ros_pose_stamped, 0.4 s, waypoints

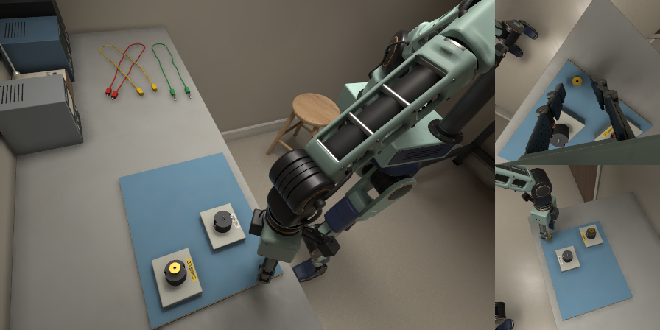R 473 325 64, 0 0 -100, 47 88 0, 52. Camera 642 518 645, -26 -59 -76, -96 27 12
pose: {position: {x: 0.4735, y: 0.3250, z: 0.0635}, orientation: {x: -0.244, y: -0.970, z: -0.001, w: 0.002}}
gripper: {position: 0.0516}

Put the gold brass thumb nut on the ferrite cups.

pose: {position: {x: 0.4730, y: 0.3260, z: 0.0500}, orientation: {x: -0.244, y: -0.970, z: -0.003, w: 0.000}}
